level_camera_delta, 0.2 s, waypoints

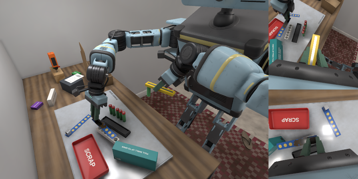R -198 484 485, -18 96 -19, -71 1 71, 18. L 94 349 516, -46 82 35, 62 1 79, 24. Base. Camera 591, -2 57 82, 100 3 0

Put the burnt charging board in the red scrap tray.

R482502449500513501490 L500500500500500500490 B500500500
